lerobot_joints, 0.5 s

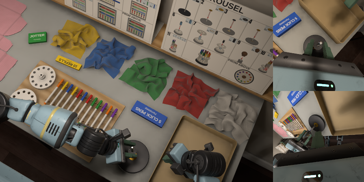R joints 122 31 -79 63 -66 89 -141, 625 -159 170, -10 51 -86, -11 -86 -50, 0. L joints 134 19 -107 98 77 -45 42, 584 -39 120, 42 -44 -79, -72 -69 0, 31. Torso joints 353. Base. Camera 406 -198 1163, 33 26 -91, 62 -79 0
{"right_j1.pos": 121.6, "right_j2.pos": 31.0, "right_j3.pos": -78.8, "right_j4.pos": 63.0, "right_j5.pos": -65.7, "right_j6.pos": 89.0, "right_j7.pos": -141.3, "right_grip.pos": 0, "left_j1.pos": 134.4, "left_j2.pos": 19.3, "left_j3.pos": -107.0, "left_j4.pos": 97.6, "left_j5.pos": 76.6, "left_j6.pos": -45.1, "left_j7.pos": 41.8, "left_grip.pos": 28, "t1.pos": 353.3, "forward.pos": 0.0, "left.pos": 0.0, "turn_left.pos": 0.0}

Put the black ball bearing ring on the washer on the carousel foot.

{"right_j1.pos": 122.3, "right_j2.pos": 31.1, "right_j3.pos": -80.3, "right_j4.pos": 63.0, "right_j5.pos": -64.6, "right_j6.pos": 88.4, "right_j7.pos": -141.7, "right_grip.pos": 0, "left_j1.pos": 127.4, "left_j2.pos": 17.9, "left_j3.pos": -110.8, "left_j4.pos": 96.1, "left_j5.pos": 66.2, "left_j6.pos": -40.6, "left_j7.pos": 47.1, "left_grip.pos": 19, "t1.pos": 353.4, "forward.pos": 0.0, "left.pos": 0.0, "turn_left.pos": 0.0}
